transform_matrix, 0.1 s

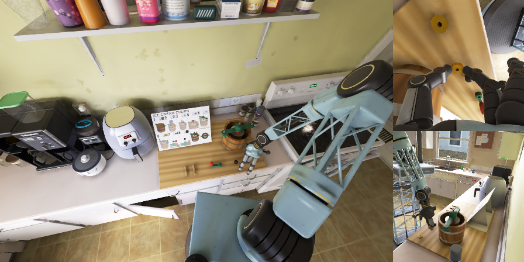R 545 -77 59, 0 16 -99, -98 18 3, 23, tips 0 -27 176, 30 112 167, 0 19 178, -30 111 167. Camera 14 213 1027, 60 8 -80, 13 -99 0
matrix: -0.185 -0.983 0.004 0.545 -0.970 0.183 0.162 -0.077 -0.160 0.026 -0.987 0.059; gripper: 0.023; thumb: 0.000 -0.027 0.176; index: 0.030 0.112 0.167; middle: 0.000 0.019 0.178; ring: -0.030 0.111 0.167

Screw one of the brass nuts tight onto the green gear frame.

matrix: -0.184 -0.983 0.002 0.546 -0.970 0.182 0.163 -0.077 -0.161 0.028 -0.987 0.089; gripper: 0.008; thumb: 0.000 -0.023 0.175; index: 0.030 0.104 0.172; middle: 0.000 0.014 0.176; ring: -0.030 0.106 0.171
